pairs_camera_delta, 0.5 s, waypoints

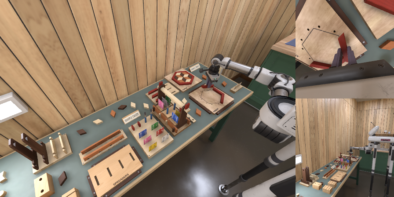R 476 -104 1109, 4 69 72, -8 -72 69, 17. Base. Camera 809, -4 -69 -72

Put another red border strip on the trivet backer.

position x=+1 y=+10 z=+7 grip=-7 | base forward=+0 left=+0 turn_left=+0.0
